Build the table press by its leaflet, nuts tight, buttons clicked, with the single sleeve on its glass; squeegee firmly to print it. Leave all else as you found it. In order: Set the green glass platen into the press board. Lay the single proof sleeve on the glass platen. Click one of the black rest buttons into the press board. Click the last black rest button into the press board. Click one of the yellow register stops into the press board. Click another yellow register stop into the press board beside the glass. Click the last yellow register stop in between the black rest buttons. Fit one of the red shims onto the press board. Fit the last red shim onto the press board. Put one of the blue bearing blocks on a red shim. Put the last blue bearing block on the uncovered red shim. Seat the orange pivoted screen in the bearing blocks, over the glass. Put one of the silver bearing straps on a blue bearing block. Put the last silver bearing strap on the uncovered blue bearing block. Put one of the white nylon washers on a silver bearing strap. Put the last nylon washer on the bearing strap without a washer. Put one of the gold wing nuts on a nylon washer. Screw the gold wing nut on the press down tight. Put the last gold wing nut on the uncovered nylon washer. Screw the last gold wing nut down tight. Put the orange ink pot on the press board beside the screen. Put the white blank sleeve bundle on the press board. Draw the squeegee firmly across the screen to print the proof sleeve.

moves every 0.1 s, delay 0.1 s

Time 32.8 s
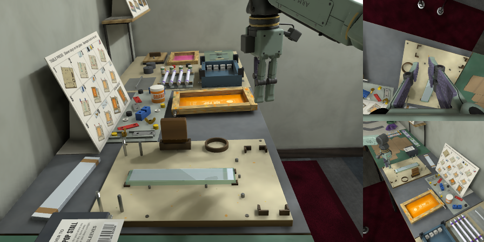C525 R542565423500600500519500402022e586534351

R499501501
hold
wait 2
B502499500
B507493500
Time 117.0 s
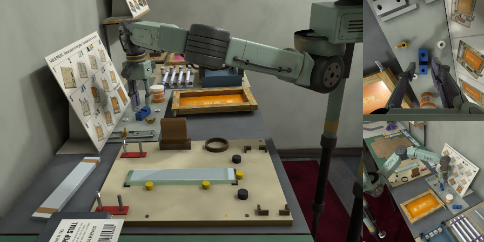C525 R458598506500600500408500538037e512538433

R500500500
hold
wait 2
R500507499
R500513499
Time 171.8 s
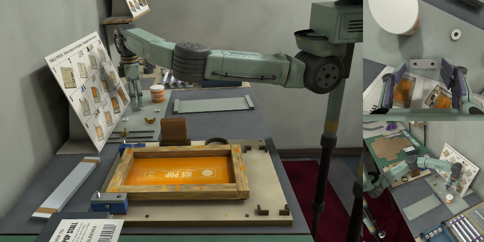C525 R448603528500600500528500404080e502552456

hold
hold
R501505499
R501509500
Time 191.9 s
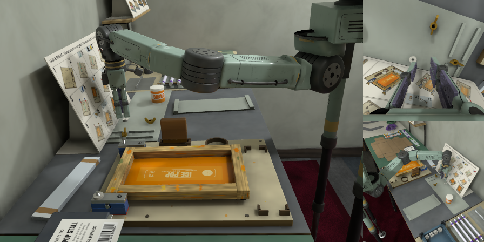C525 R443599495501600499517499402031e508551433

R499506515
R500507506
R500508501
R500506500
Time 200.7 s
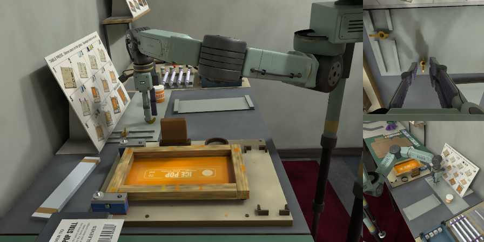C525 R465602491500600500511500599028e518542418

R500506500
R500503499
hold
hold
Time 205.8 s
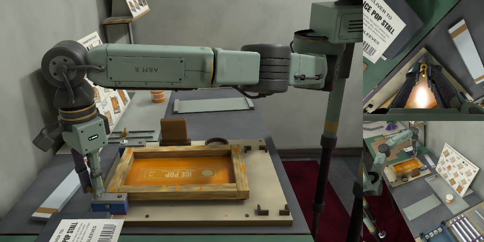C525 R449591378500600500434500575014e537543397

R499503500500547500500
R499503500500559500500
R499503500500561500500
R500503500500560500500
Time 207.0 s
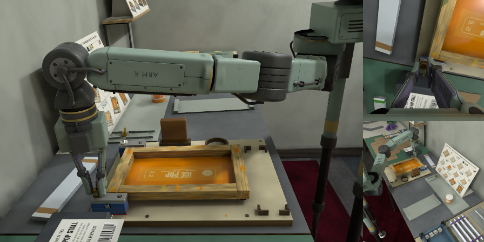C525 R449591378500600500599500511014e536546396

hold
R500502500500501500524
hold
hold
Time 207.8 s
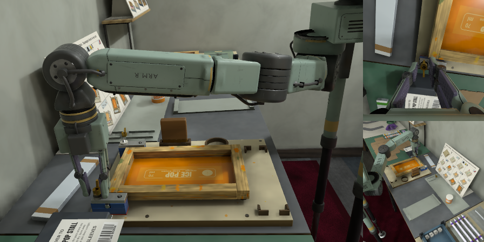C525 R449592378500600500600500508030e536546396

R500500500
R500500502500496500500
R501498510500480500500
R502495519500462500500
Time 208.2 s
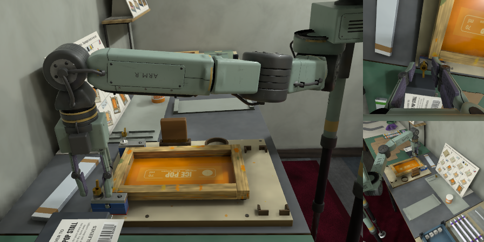C525 R449592379500600500599500513038e537546396

R503496522500453500500
R504499519500451499500
R504501515501450499500
R503500511501452500500
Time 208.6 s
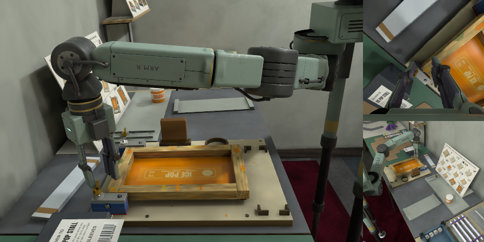C525 R450591387500600500574500567038e539544395

R504500506500454500500
R506500500500461500500
R511500494500475500500
R514500487500490500500
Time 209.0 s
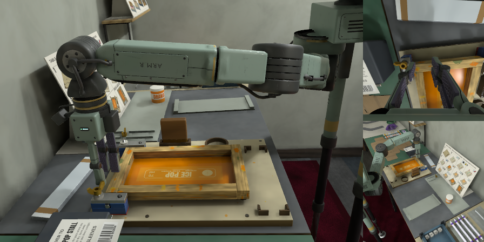C525 R452591390500600500513500599038e541542394

R508500481500497500500
R500500479500498500500
R491501482500498500500
R484501486500498500500
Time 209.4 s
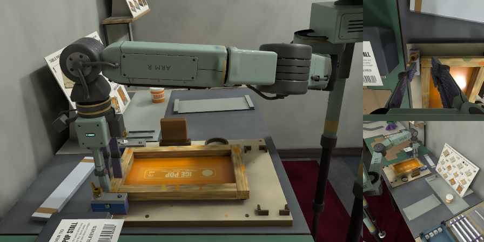C525 R455591382500600500508500600037e544542392

R479501495
R476500503500499500500
R480500511499498500500
R487500517499498500500
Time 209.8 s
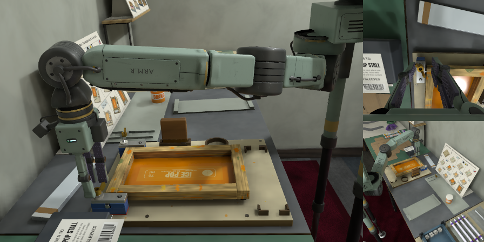C525 R447591381500600501505499600038e535544398

R496500521
R503500521500499501500
R512500516500498501500
R518500509500498500500
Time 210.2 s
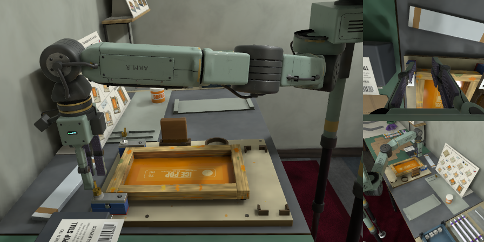C525 R445591389500600500502500600038e533544400

R521500500501498500500
R520499494501498500500
R514500486501498500500
R507500481500498499500
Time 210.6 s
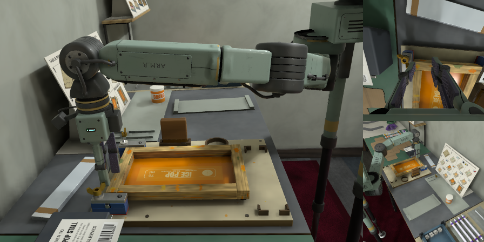C525 R454591388499600500499500600038e543542393

R498501479500498499500
R490501481500498499500
R484501487500498500500
R478500496499498501500
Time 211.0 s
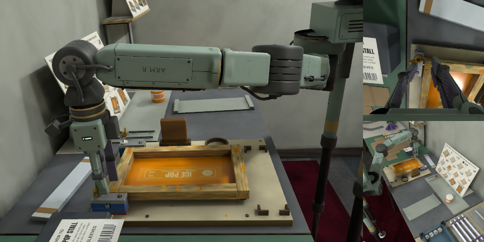C525 R453591380501600501496499600037e541543394

R477501505499498501500
R480500511
R488500516500498500500
R496500520500498500500
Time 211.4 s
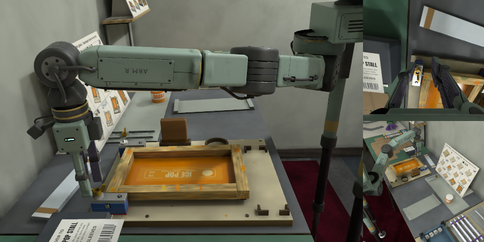C525 R445591382500600500494500600038e532544401

R505500521
R514500516500498500500
R519500508
R520500501500498500500
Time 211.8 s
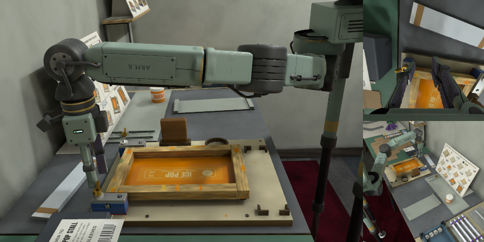C525 R447591390500600500490500600038e535543399

R518500492500498500500
R514499485501498500500
R506500480501497499500
R499501479
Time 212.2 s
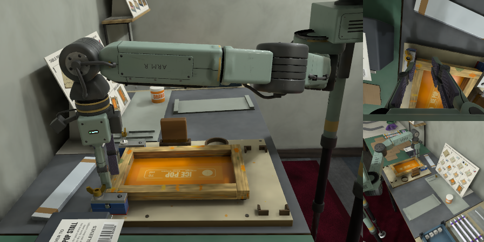C525 R453591387500600500489500599038e543542393

R490501482500498500500
R483501488500498500500
R477500497499498501500
R477501504499498501500
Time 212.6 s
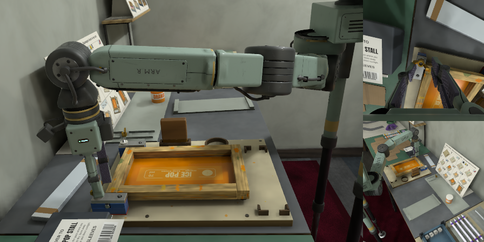C525 R449591380501600501485499599038e538544396

R482500511
R488500518500498500500
R498500520
R505500522500498500500
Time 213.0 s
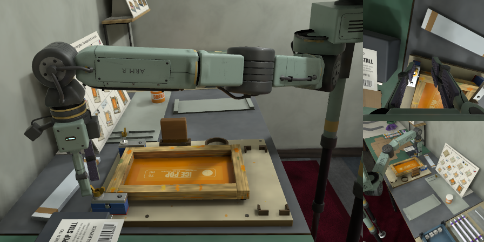C525 R443592384500600501481500598038e530545402

R514500515
R518499507500498500500
R520499498500498500500
R519500492500498500500
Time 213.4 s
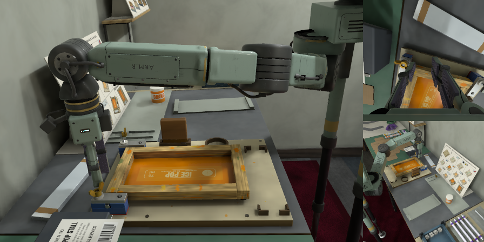C525 R449592390500600500479500598038e537543397

R513501484501498500500
R506501480501498500500
R496501480500497499500
R489500482
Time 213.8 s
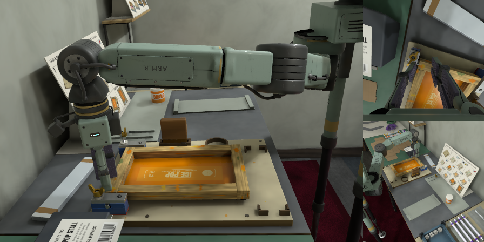C525 R453592384500600500477500597037e543542393

R490500489500499500500
hold
hold
hold
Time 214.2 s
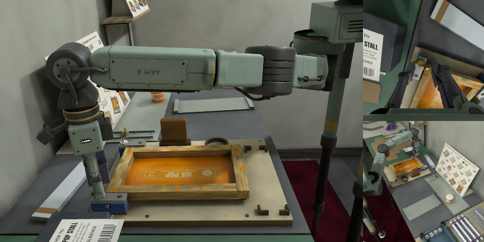C525 R450592380500600501475499597038e538544396

R500500497
R500500495500500500490
hold
R500500499
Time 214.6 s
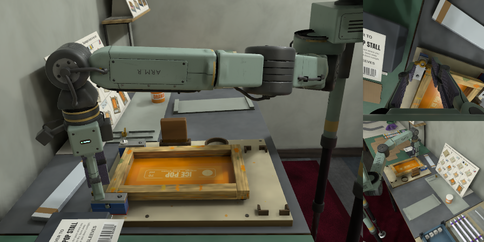C525 R450592379500600500475500597037e538544396

hold
R500500499500504500500
R500500498500523500500
R501500497499545500500
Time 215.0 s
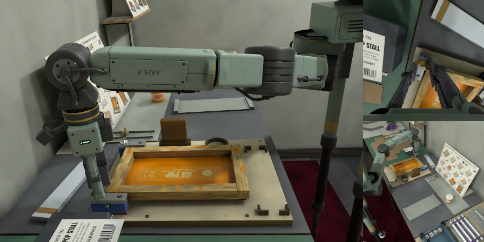C525 R451592379500600501481499598028e538544396

R500500496499557501500
R499500496500558500500
R498500496500558500500
R497500498500559500500
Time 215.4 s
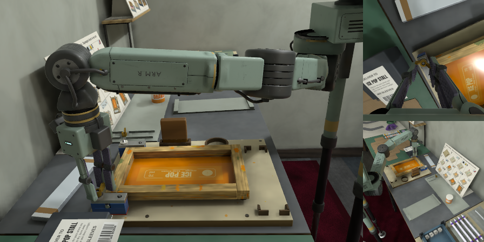C525 R451592377501600500557500582028e538545396

R496500499500560500500
R496500499500558500500
R496500500500550500500
R497500501500541500500
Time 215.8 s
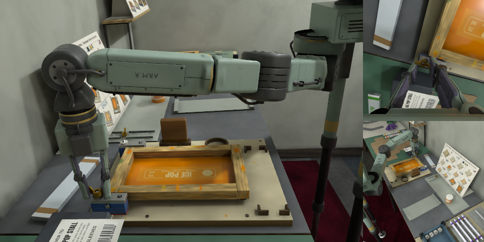C525 R450592377501600500599499512028e536546397

R497500501500539500500
R497500501500536500500
R498500501500524500500
hold
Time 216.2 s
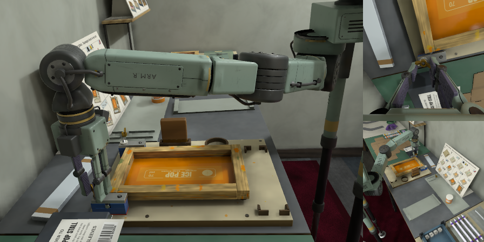C525 R449592377501600500595499468028e535547397

R499500501500506501500
hold
hold
R499500501500501500516
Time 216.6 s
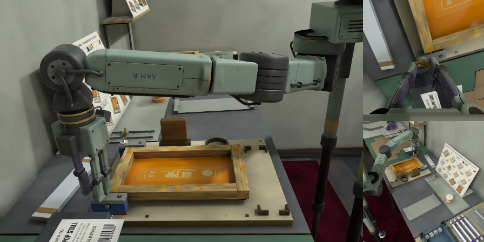C525 R449592377500600499593499463028e535547397

R499499501500498500500
R499492501
R500483501500500501500
R501474503
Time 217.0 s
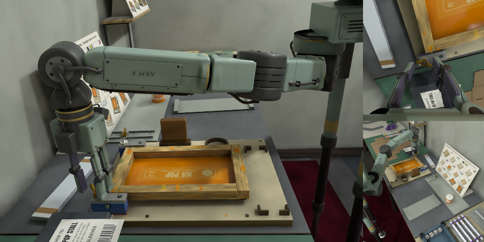C525 R448589377500600499594500466044e534546398

R501471509500500500500
R500482526500498500500
R499497543500496500472
R500504552501495499500
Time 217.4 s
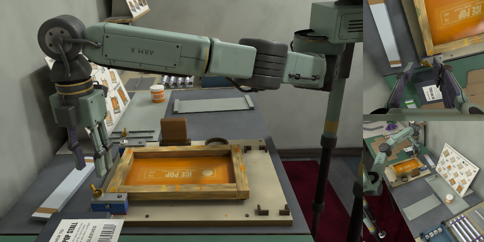C525 R448581385500600499595500468044e535541400

R500504554501495499500
R500504552500494500500
R500505552500494500500
R500505552501495500500
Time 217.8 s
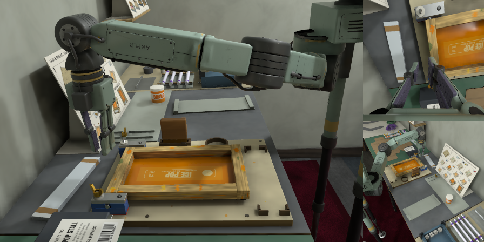C525 R448582407500600499597500476017e536540399

R500505554501495500500
R500504554501495500500
R500504553501495500500
R500506551501495500500
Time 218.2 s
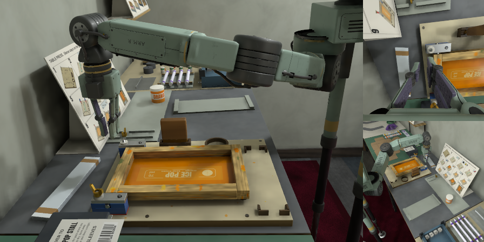C525 R447584427500600499598500482016e532540402

R500508552500495500500
R500513550500495499500
R499518548501496500500
R499521546501497500500
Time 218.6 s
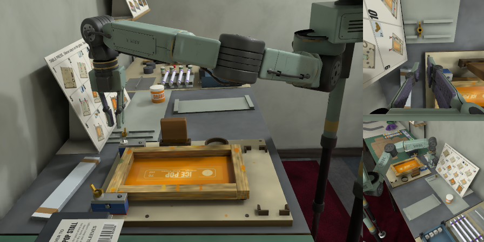C525 R446589452501600499600499491016e526540409

R500520540
R501515530
R500510519
R500508509
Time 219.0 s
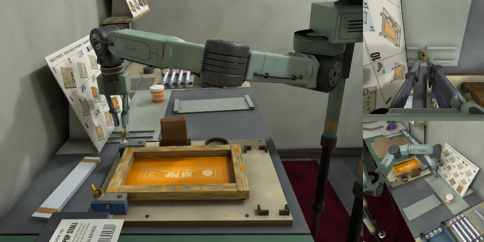C525 R446596466501600500600499492016e520543415

R500508503
R500507500
R500504499
R500502499
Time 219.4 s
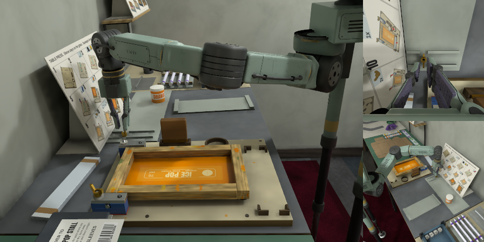C525 R446599469500600500600500492016e519545416

hold
hold
hold
R500507500500501500500
R500512499
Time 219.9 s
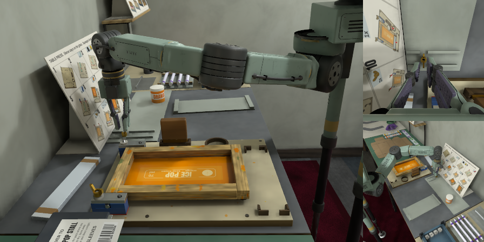C525 R446600469500600500600500492016e519545416

R500512499500501500500
R500508500
R500505500
R500503500500500500484
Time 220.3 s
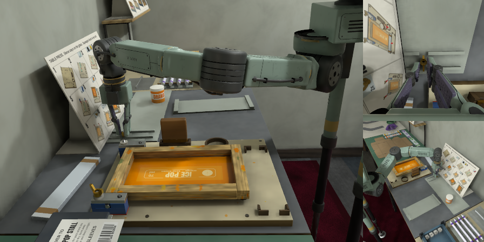C525 R446604468500600500600500491016e519547415

hold
hold
hold
hold
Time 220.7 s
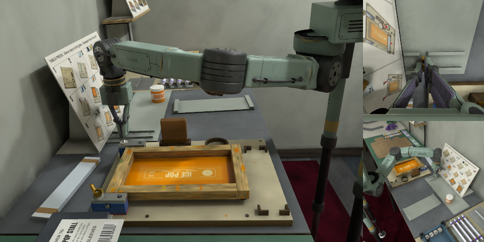C525 R446605468500600500600500491004e519548415

hold
hold
hold
R500498499500499500500
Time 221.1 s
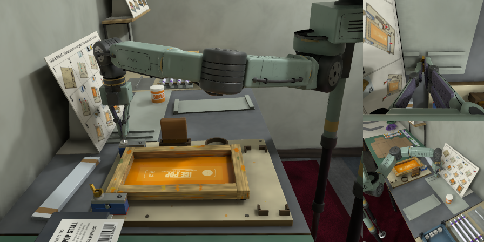C525 R446605468500600500600500491003e518548415

R500489496500492500500
R502480492500483500500
R504478486500471500500
R505483481500461500500
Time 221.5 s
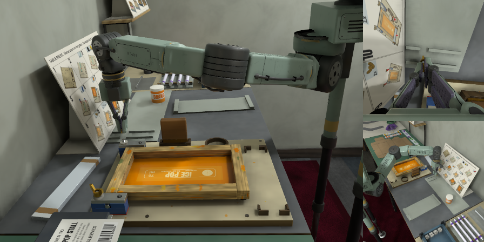C525 R446601467500600500600500503003e520545414

R505487479500457500500
R505487478500455500500
R505486479500456500500
R505486478500455499500
